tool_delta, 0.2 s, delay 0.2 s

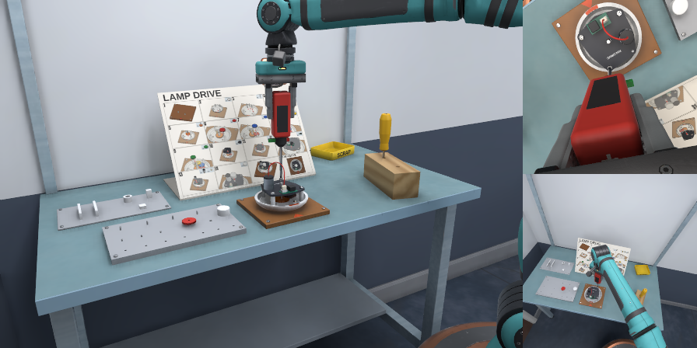R 42 181 999, -1 100 1, -99 -1 -15, 42. Base. Camera 410, -1 32 95, 100 3 0

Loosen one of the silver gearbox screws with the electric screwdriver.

R500501507500501500460
